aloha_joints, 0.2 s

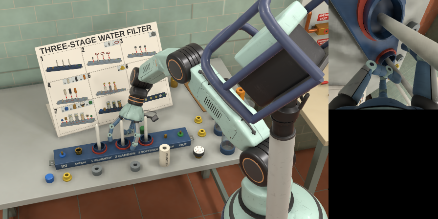R joints 34 55 75 39 67 -138, 507 -204 37, 9 58 -81, 13 80 59, 75, tips 0 29 99, 47 27 149, -47 26 149. Torso joints 290. Base. Camera -3 930 1266, 23 -72 -65, -95 -30 1
[0.597, 0.968, 1.306, 0.681, 1.177, -2.413, 0.53, 0.000, 0.029, 0.099, 0.047, 0.027, 0.149, -0.047, 0.026, 0.149, 0.290, 0.000, 0.000, 0.000]

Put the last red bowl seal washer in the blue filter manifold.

[0.584, 0.955, 1.324, 0.674, 1.157, -2.405, 0.51, 0.000, 0.030, 0.106, 0.045, 0.026, 0.148, -0.044, 0.024, 0.149, 0.290, 0.000, 0.000, 0.000]
